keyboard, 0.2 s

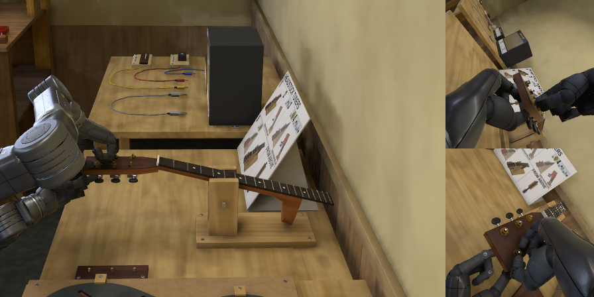R -282 672 1459, -1 100 -1, 85 1 53, 6, tips 17 32 106, 18 63 108, 6 42 73, -10 40 65, -21 39 59. L -295 692 1462, 96 -27 6, 6 -1 -100, 5, tips 14 -32 124, 16 -60 126, 7 -45 63, -10 -43 56, -22 -42 51. Base. Camera 865, 1 39 92, 100 -2 0

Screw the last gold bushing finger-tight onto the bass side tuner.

R> w1 q22 L> x5
